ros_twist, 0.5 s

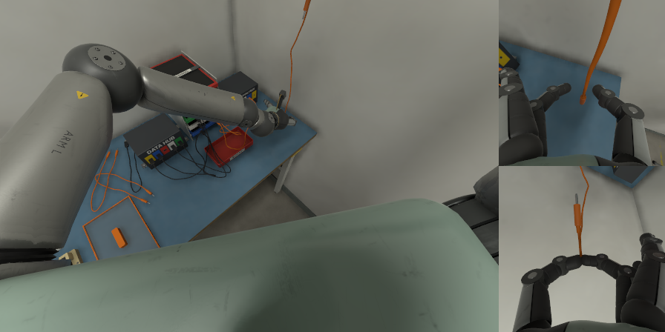R 583 -233 549, 59 -39 -71, 54 84 0, 0, tips 0 -9 130, 23 88 140, 0 6 132, -23 88 140. L 606 -251 123, 59 -57 -57, -69 -72 1, 32, tips 0 26 145, 23 -96 135, 0 -24 146, -23 -103 129. Base. Camera 119 -14 659, 47 -9 -88, -19 -98 0

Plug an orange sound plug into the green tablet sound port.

right_twist: {linear: {x: 0.000, y: 0.000, z: 0.000}, angular: {x: 0.00, y: 0.00, z: 0.00}}
right_gripper: {position: 0.000}
right_thumb: {thumb_x: 0.000, thumb_y: 0.000, thumb_z: 0.000}
right_index: {index_x: 0.000, index_y: 0.000, index_z: 0.000}
right_middle: {middle_x: 0.000, middle_y: 0.000, middle_z: 0.000}
right_ring: {ring_x: 0.000, ring_y: 0.000, ring_z: 0.000}
left_twist: {linear: {x: -0.018, y: 0.014, z: -0.005}, angular: {x: 0.05, y: 0.05, z: 0.00}}
left_gripper: {position: 0.032}
left_thumb: {thumb_x: 0.000, thumb_y: 0.000, thumb_z: 0.000}
left_index: {index_x: 0.000, index_y: 0.000, index_z: 0.000}
left_middle: {middle_x: 0.000, middle_y: 0.000, middle_z: 0.000}
left_ring: {ring_x: 0.000, ring_y: 0.000, ring_z: 0.000}
cmd_vel: {linear: {x: 0.000, y: 0.000}, angular: {z: 0.000}}
